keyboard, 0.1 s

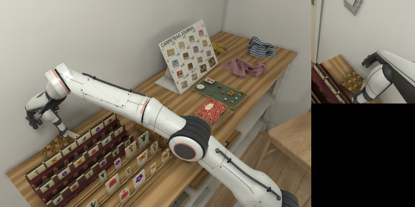R -425 657 642, -2 100 4, -91 -3 41, 116, tips 21 -2 176, 33 135 179, 9 136 178, -14 57 94, -30 55 84. Base. Camera 1634, -2 65 76, 100 3 0

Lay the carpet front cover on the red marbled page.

> a4 f11 w3 e1
